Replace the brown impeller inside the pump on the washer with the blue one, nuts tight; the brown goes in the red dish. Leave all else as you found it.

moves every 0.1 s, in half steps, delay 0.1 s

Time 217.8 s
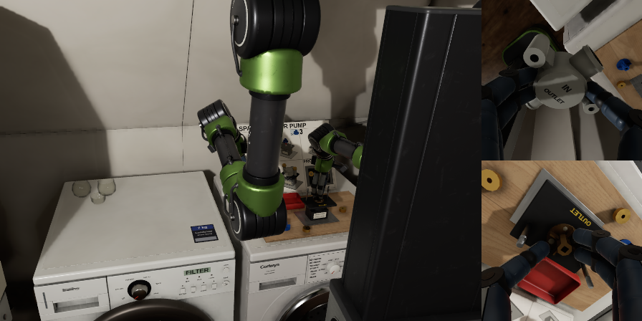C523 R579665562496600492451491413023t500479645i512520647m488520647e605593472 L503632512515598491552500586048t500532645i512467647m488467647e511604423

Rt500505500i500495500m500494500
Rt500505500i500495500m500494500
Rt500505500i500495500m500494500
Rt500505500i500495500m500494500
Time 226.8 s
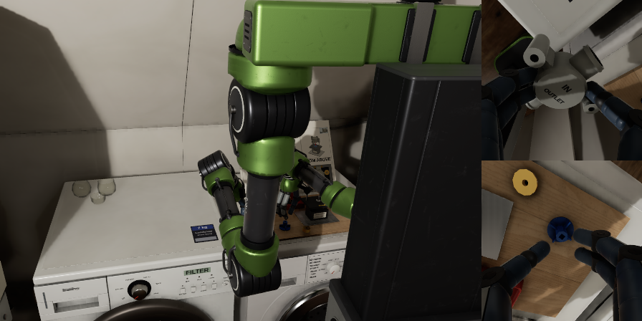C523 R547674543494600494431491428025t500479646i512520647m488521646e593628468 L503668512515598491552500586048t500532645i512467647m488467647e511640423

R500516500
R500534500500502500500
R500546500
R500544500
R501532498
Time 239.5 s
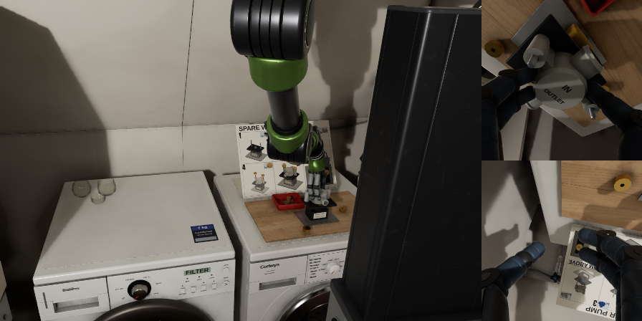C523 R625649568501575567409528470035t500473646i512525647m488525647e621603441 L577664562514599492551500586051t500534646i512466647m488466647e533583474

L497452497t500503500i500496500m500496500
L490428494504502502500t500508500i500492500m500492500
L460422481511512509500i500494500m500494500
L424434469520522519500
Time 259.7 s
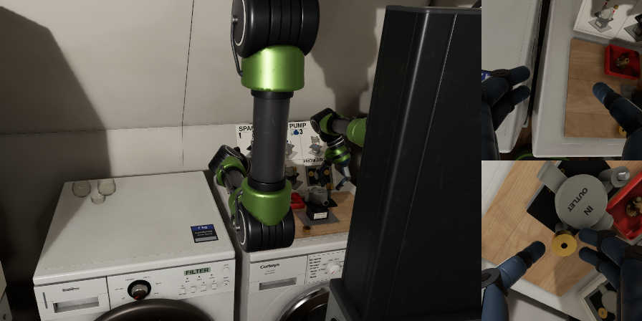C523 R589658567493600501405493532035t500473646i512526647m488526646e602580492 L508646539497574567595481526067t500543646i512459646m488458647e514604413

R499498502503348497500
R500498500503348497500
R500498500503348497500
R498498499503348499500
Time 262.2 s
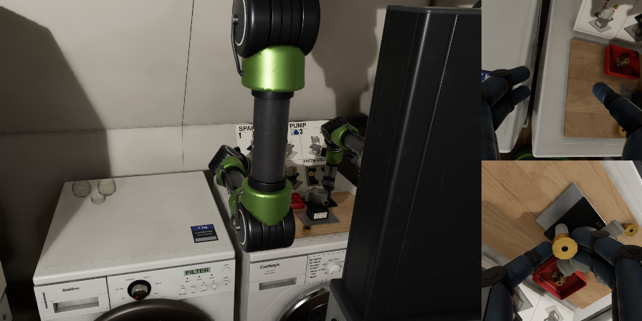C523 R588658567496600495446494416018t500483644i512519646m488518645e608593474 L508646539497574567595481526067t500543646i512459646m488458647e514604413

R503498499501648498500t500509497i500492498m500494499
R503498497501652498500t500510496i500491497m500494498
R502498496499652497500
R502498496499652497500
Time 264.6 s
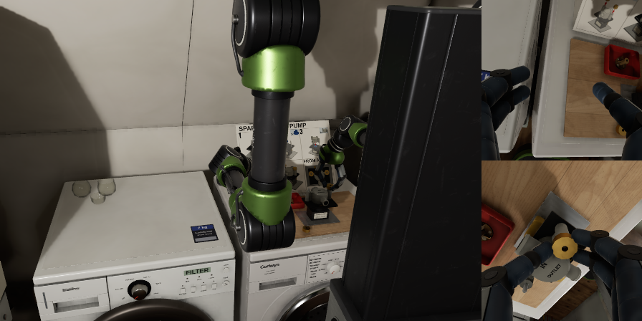C523 R587659567504600495574494433017t500483644i512519646m488518645e614594473 L508646539497574567595481526067t500543646i512459646m488458647e514604413

R496496500504536502500
hold
hold
hold
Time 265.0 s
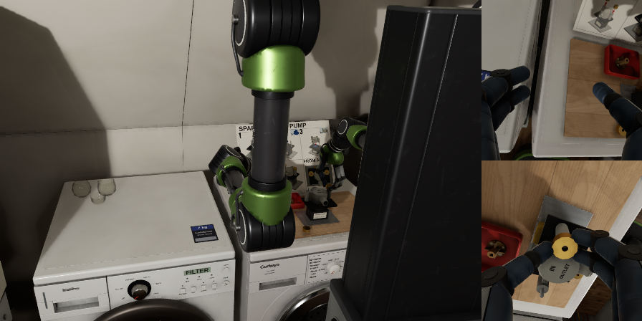C523 R587659567503600496563495423017t500484644i512519646m488518645e614595471 L508646539497574567595481526067t500543645i512459646m488458647e514604413

hold
R498498499500496500500t500507498i500493498m500495499
R498498499500490500500t500502499i500497499m500498499
R497496497500472500500t500499500i500501500m500501500
R498496495500448500500t500498500i500502500m500502500
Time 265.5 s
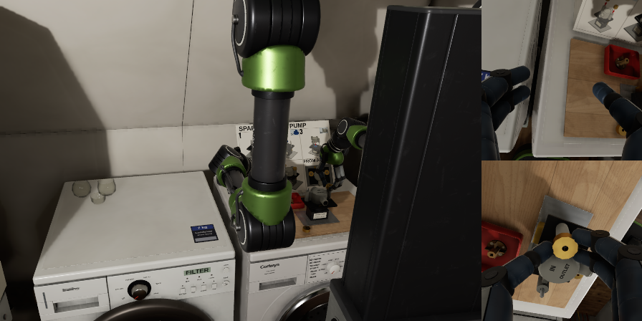C523 R587659567503600496565495424019t500483644i512520646m488518646e614595472 L508646539497574567595481526067t500543645i512459646m488458647e514604413

R500494494500412500500t500497500i500503500m500503500
R501494492500382500500t500496500i500503500m500504500
R503494493501362503500t500494501i500504500m500505501
R502494494501354503500t500494501i500503500
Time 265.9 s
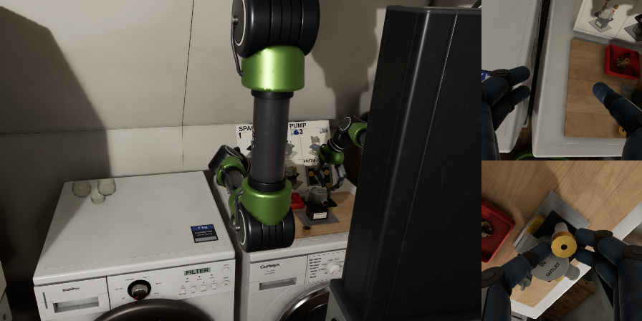C523 R587658566506600498593493463026t500479644i512523647m488522646e615592477 L508646539497574567595481526067t500543646i512459646m488458647e514604413

R502496494499350502500
R502496494499348502500t500497501m500502500
R502496494497348501500
R502496494497348501500
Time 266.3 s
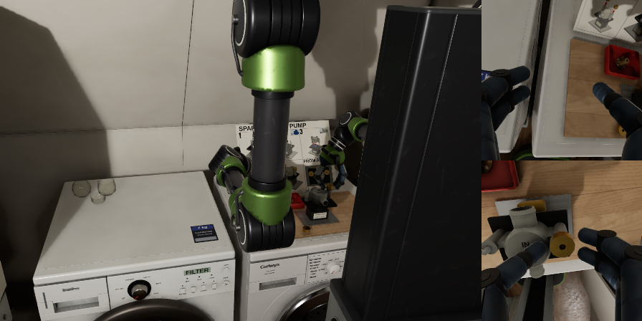C523 R588658566506600503590493543035t500474645i512526647m488525647e613585489 L508646539497574567595481526067t500543645i512459646m488458647e514604413

R504496495497348501500
R504496495497348501500
R506494496496348498500
R504494495496348498500
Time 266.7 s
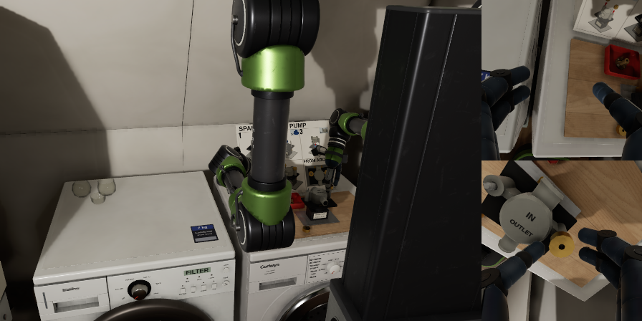C523 R588658566501600507529493595036t500473646i512526647m488526646e608576498 L508646539497574567595481526067t500543646i512459646m488458647e514604413

R505496498499348497500
R503496499499348497500
R504498500499348497500
R502496501499348497500
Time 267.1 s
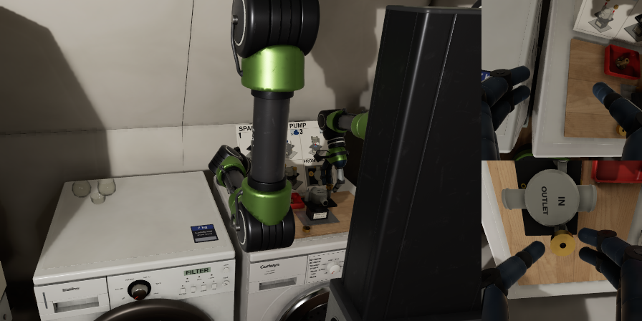C523 R589658566496600505449493586036t500473646i512526647m488526646e603574498 L508646539497574567595481526067t500543646i512459646m488458647e514604413

R504498502500348496500
R501496503502348496500
R501498503503346497500
R499498502503346497500
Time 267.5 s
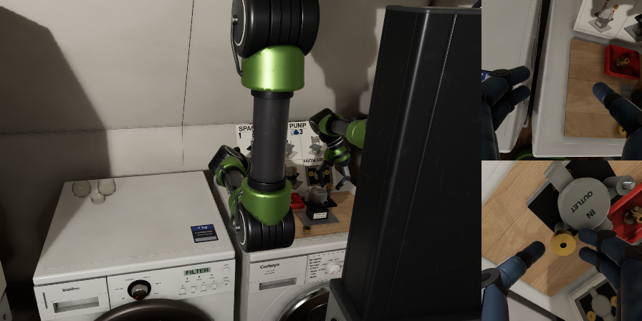C523 R588658567493600501402493521036t500473646i512526647m488526646e603582489 L508646539497574567595481526067t500543646i512459646m488458647e514604413

R500498500503346497500
R498498499503348497500
R498498499503348499500
R497498501504352500500
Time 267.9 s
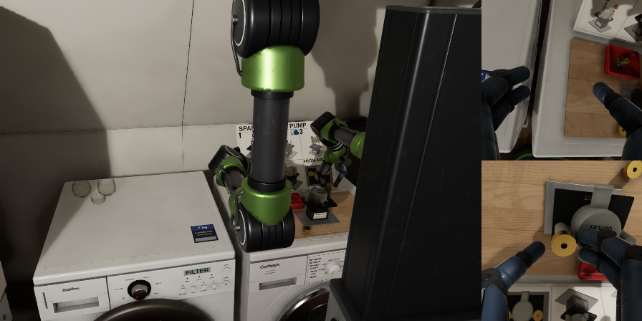C523 R588658567495600495419493441036t500473646i512526647m488526646e606591477 L508646539497574567595481526067t500543646i512459646m488458647e514604413

R497498501504372500500
R499500502506398500500
R500500500504434500500
R500498500
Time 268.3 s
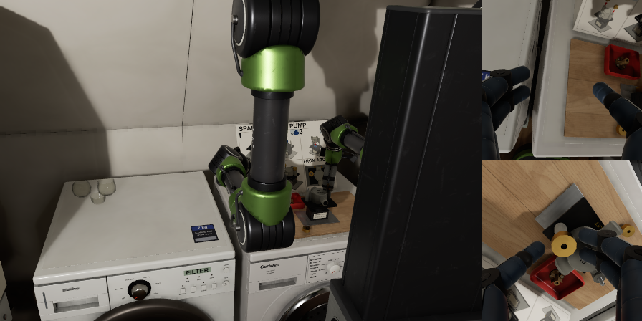C523 R587658567499600494474494404036t500473646i512526647m488526646e610595471 L508646539497574567595481526067t500543646i512459646m488458647e514604413

hold
hold
hold
hold
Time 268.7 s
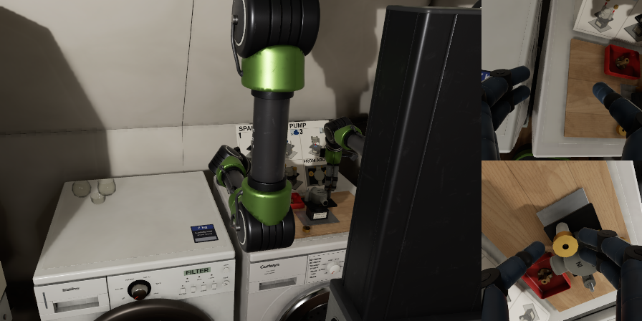C523 R587658568499600495484495401036t500473646i512526647m488526646e610595471 L508646539497574567595481526067t500543645i512459646m488458647e514604413

Rt500505500i500496500m500496500
Rt500506500i500495500m500495500
Rt500506500i500495500
Rt500506500i500495500m500495500
Ri500500499m500495500
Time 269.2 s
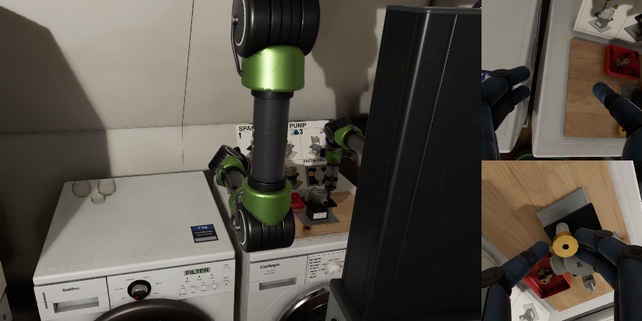C523 R587658568499600495484495401025t500479646i512522647m488521646e611595470 L508646539497574567595481526067t500543645i512459646m488458647e514604413

Rt500501500i500499500m500499500
Rt500503498i500496499m500498499
Rt500506497i500493498m500496498
R501500498502502501500t500504498i500495499m500497499
R501500498502520501500t500504498i500494498m500497499
R502500496500546500500t500505498i500493498m500496499
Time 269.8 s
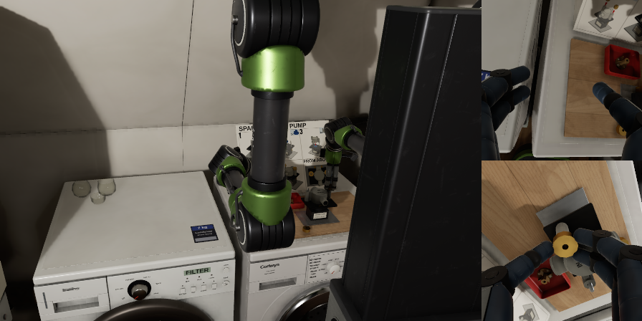C523 R587658567499600495483495402019t500483644i512521646m488518646e610595470 L508646539497574567595481526067t500543646i512459646m488458647e514604413

R503500497500580500500t500506498
R503500497500610500500t500507498i500493498m500495499
R505500498500628500500
R505500498500638500500t500509497i500492498
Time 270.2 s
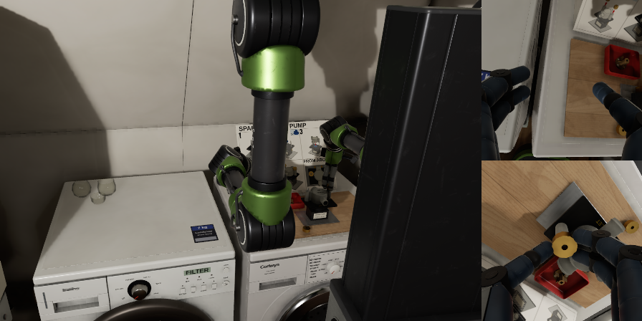C523 R588658567496600495443494418018t500483644i512520646m488517646e607592475 L508646539497574567595481526067t500543646i512459646m488458647e514604413

R506500496501642498500t500510496m500495498
R504500495499642497500t500511496i500491497
R502500494499642497500
R502498494498642499500i500490497
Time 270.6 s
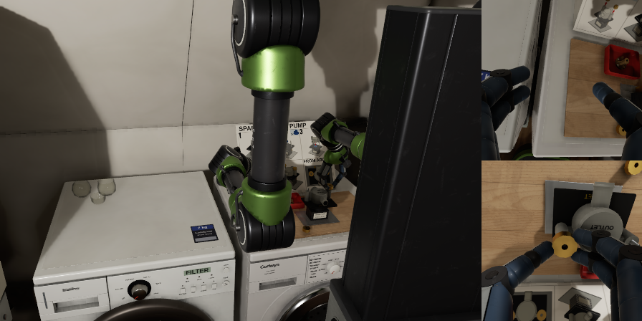C523 R588658567494600499402494481017t500484644i512520646m488516645e603585485 L508646539497574567595481526067t500543646i512459646m488458647e514604413

R501498492498642499500
R501498492498642499500
R499498491496644498500
R499498491497644501500
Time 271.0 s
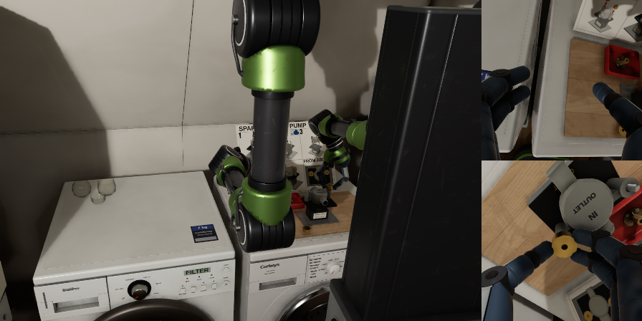C523 R589659567495600504417493555017t500484644i512520646m488516645e602576496 L508646539497574567595481526067t500543645i512459646m488458647e514604413

R497498490497644501500
R497498490497642503500
R497500492497642503500
R496500494497642503500
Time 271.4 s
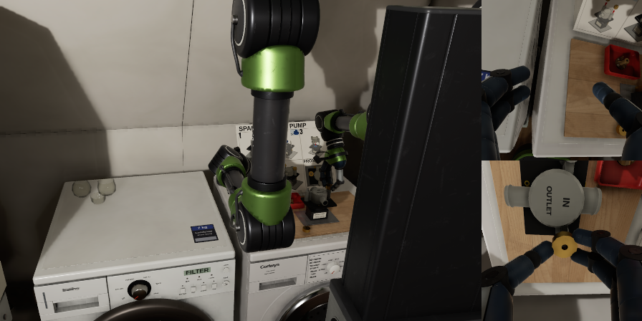C523 R588659566499600507479494598017t500484644i512520646m488516645e606573500 L508646539497574567595481526067t500543645i512459646m488458647e514604413

R496500494498644504500
R493500495498644504500
R495498496498644504500
R494498498498644504500
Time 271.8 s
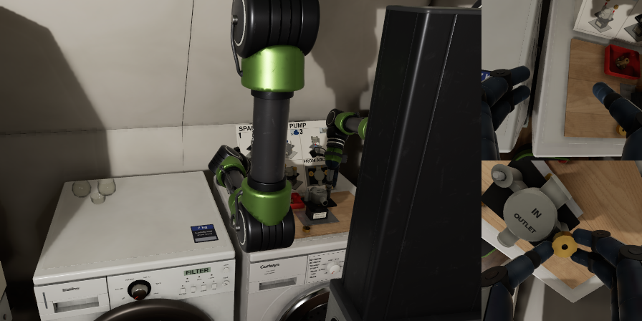C523 R587659566504600505554493584017t500484644i512520646m488516645e611580495 L508646539497574567595481526067t500543646i512459646m488458647e514604413

R494500498500644504500
R496500500500644504500
R496498500503644503500
R497498501503644503500
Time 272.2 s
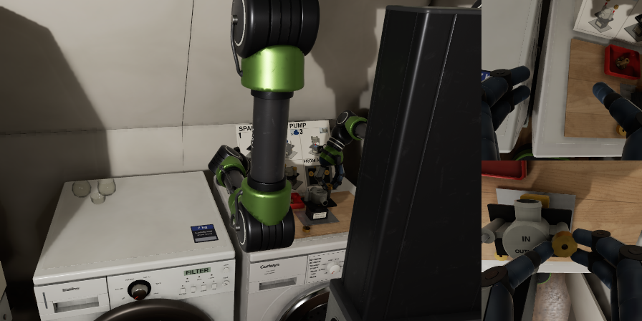C523 R587659566507600501597493522017t500484644i512520646m488516645e614588484 L508646539497574567595481526067t500543645i512459646m488458647e514604413

R497500501503644503500
R499500502503640503500
R498498504503620503500
R498498504503596503500
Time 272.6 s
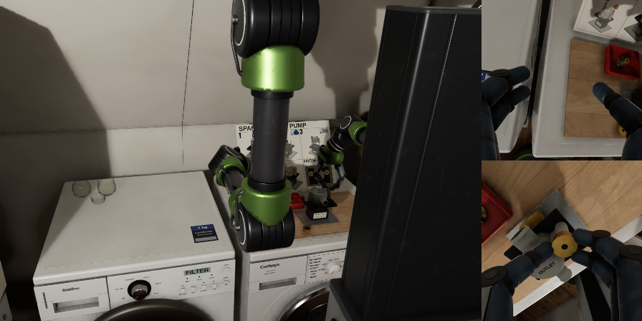C523 R587659566506600496585493448017t500484644i512520646m488516645e614594474 L508646539497574567595481526067t500543646i512459646m488458647e514604413

R497498501504562502500
hold
hold
hold
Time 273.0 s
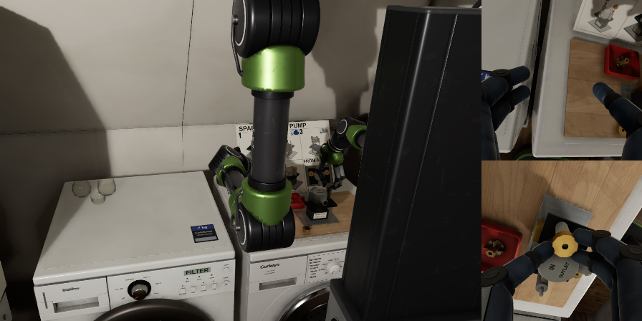C523 R587659567503600495563494422017t500484644i512520646m488516645e614595471 L508646539497574567595481526067t500543645i512459646m488458647e514604413

Rt500507498i500491497m500496499
R499498497502500501500t500506498m500497499
Rt500507498i500490497m500496499
Rt500509497i500489497m500495499
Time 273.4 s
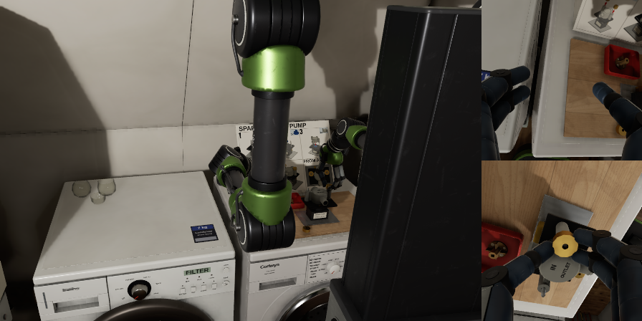C523 R587659567503600496562495422017t500484644i512520646m488517646e614595471 L508646539497574567595481526067t500543646i512459646m488458647e514604413

Rt500507498i500492498m500496499
R499500497500498500500t500502499i500497499m500499499
R499500497500490500500t500499500i500501500m500501500
R499498497500470500500t500498500i500502500m500502500
R502496496500446500500t500497500i500503500m500503500
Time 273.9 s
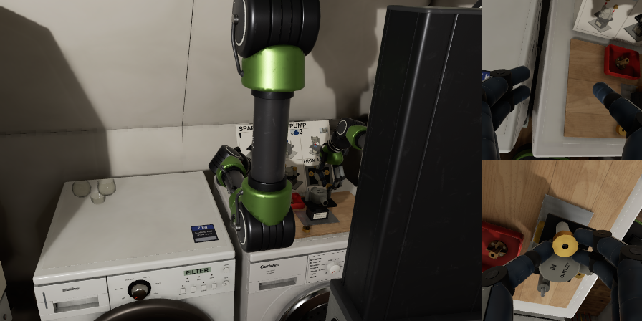C523 R586659567503600496564495423020t500483644i512522646m488518646e614595471 L508646539497574567595481526067t500543646i512459646m488458647e514604413

R502496494500410500500t500496500i500504500m500505500
R504494495500380500500t500493501i500505500m500506501
R503494493500358500500t500493501i500502500m500505501
R504494495501348503500
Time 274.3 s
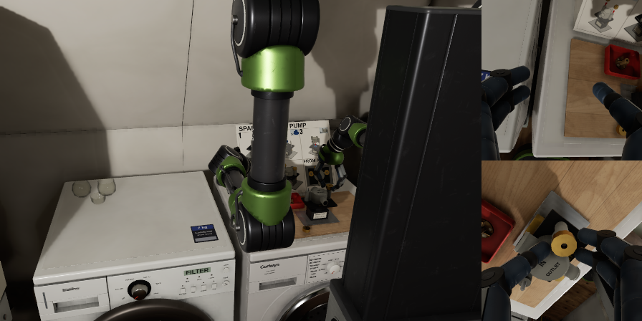C523 R587658566506600498593493463031t500477645i512527647m488523646e615592477 L508646539497574567595481526067t500543646i512459646m488458647e514604413

R504494495499344502500i500499500m500502500
R502496494498342504500
R502496494497342501500t500499500
R502496494497342501500
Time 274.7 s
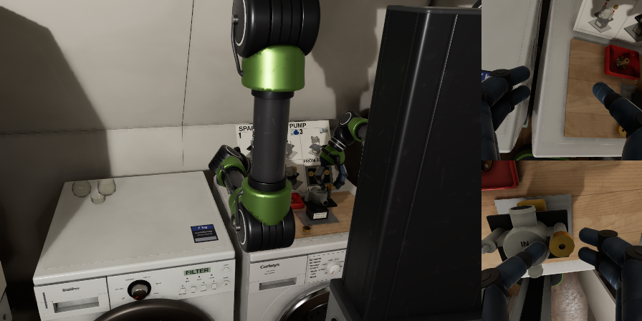C523 R588658566506600504589493545035t500474645i512526647m488525646e613584489 L508646539497574567595481526067t500543645i512459646m488458647e514604413

R504494495497342501500
R504494495496342500500
R506494496496344498500
R504496495497344497500
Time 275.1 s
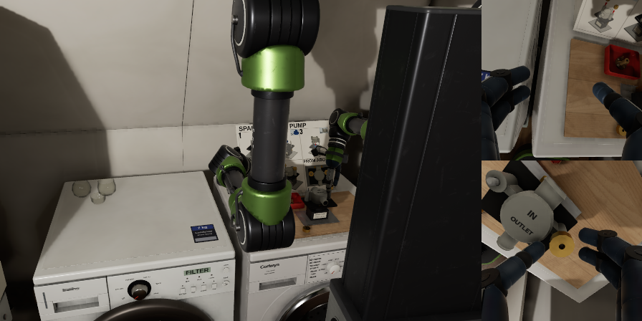C523 R588658566501600507523493597036t500473645i512526647m488526646e608575499 L508646539497574567595481526067t500543645i512459646m488458647e514604413

R505496498499342497500
R504496500499342497500
R504496502499342497500
R504498502500342496500
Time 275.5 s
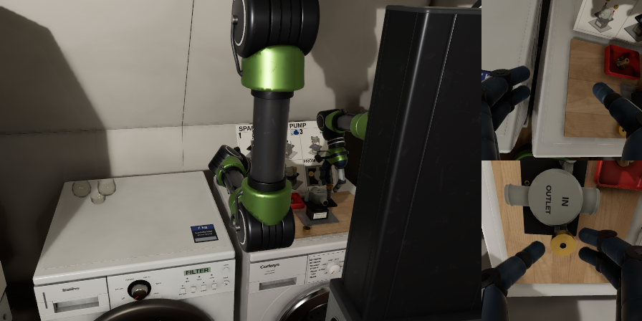C523 R589658567495600505442493581036t500473645i512526647m488526646e603575498 L508646539497574567595481526067t500543646i512459646m488458647e514604413

R502498501502342496500
R502498501502342496500
R501496503503340497500
R501496503503340497500
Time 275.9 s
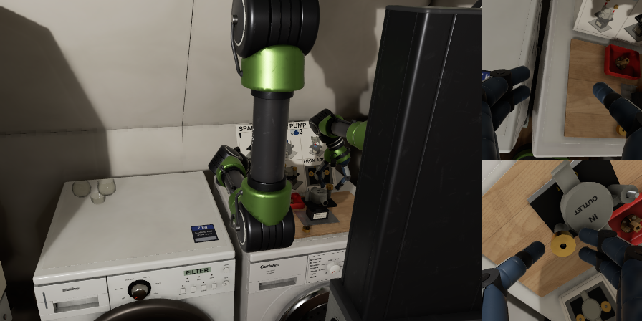C523 R588658567493600499401493509036t500473645i512526647m488526646e603584487 L508646539497574567595481526067t500543645i512459646m488458647e514604413

R499496502503342497500
R497498501505342498500
R496498500505342498500
R498500499506346500500
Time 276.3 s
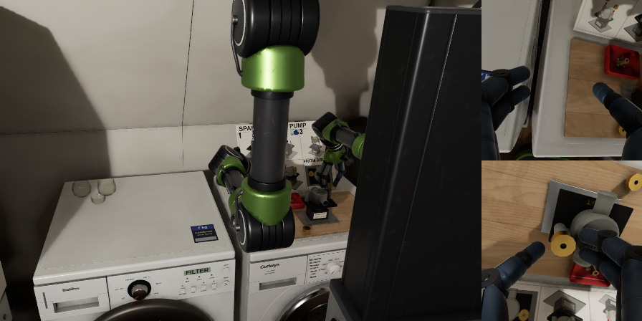C523 R588658567495600494429492430036t500473645i512526647m488526646e607592476 L508646539497574567595481526067t500543645i512459646m488458647e514604413

R497500501506366500500
R499500502506394500500
R499498502506432500500
hold
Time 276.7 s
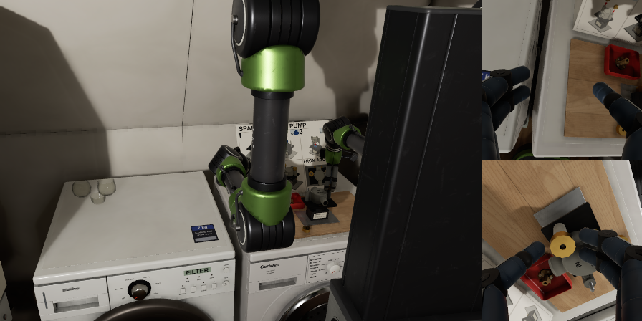C523 R587658567500600494491494401036t500473645i512526647m488526646e611595470 L508646539497574567595481526067t500543645i512459646m488458647e514604413

hold
hold
hold
hold
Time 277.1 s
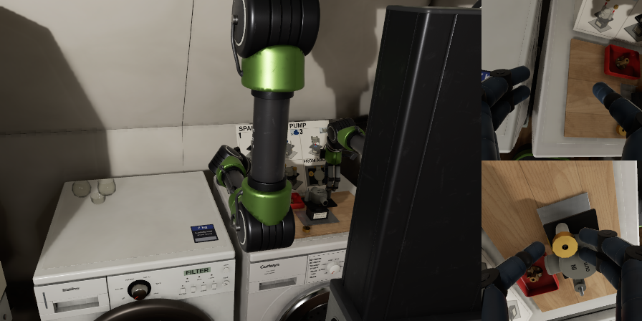C523 R587658567500600495501495400036t500473645i512526647m488526646e612596470 L508646539497574567595481526067t500543645i512459646m488458647e514604413

Rt500504500i500496500m500496500
Rt500507500i500493500m500494500
Rt500511497i500491498m500492498
Rt500502500i500498500m500498500
Rt500503501m500496501
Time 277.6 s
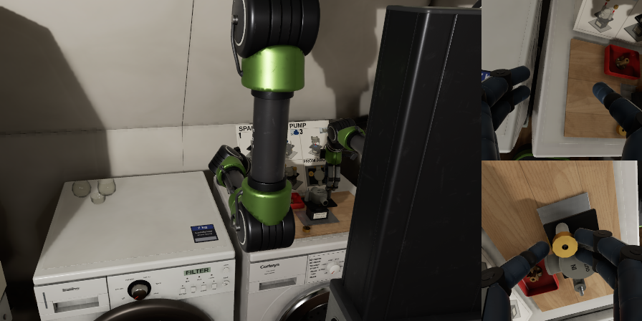C523 R587658567500600495501495400021t500481644i512520646m488519646e612596469 L508646539497574567595481526067t500543646i512459646m488458647e514604413

Rt500497501
Rt500504499i500496499m500497499
Rt500519491i500484494m500486494
Rt500531483i500474489m500476488
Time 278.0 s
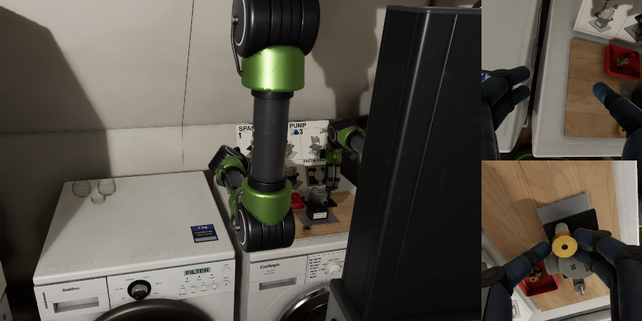C523 R587658567500600495501495400020t500482645i512520646m488518646e612596470 L508646539497574567595481526067t500543646i512459646m488458647e514604413

Rt500524487i500479491m500480491
R501496498500502500500t500519491i500482493m500484493
R501496498500522500500
R501498498500546500500
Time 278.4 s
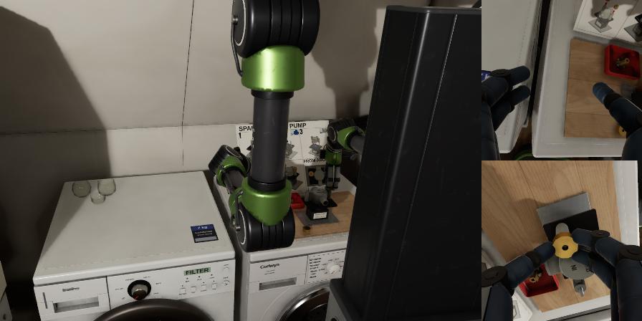C523 R587659567500600495501495400016t500485643i512519646m488517646e611595470 L508646539497574567595481526067t500543645i512459646m488458647e514604413

R503498499500580500500
R503498499500610500500
R505498498500630500500t500522489i500480492m500481492
R505498498502640501500t500525487i500477491m500479491
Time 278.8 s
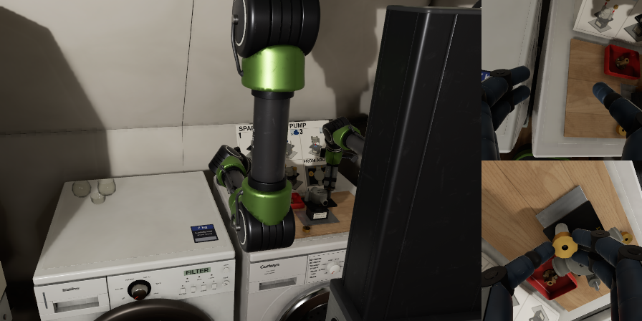C523 R588659567497600494458493409016t500484643i512519646m488517645e608593474 L508646539497574567595481526067t500543645i512459646m488458647e514604413

R505498498503642499500t500528484i500474489m500476489
R503498497501644498500
R503498497499644497500t500527485i500475489m500477489
R502498496499644497500
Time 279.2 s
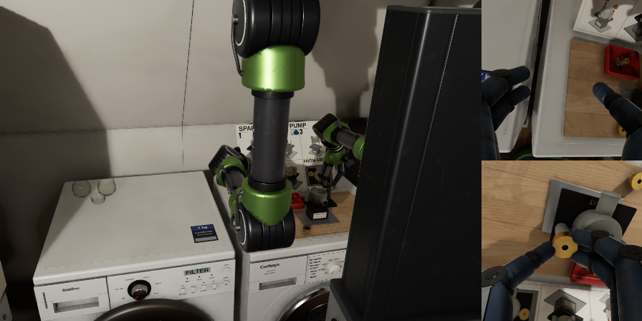C523 R588659567493600498407493464015t500485643i512519646m488516645e604587483 L508646539497574567595481526067t500543645i512459646m488458647e514604413

R502498494499644497500
R503498493497644497500
R503498493496644498500
R502498490496646498500
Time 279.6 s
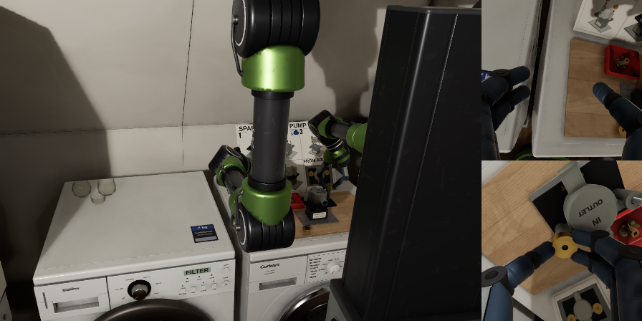C523 R588659567494600503409493540015t500485643i512518646m488516645e602577495 L508646539497574567595481526067t500543646i512459646m488458647e514604413

R502498490498646499500
R500498489497646501500
R499498491497644501500
R499498491497644503500
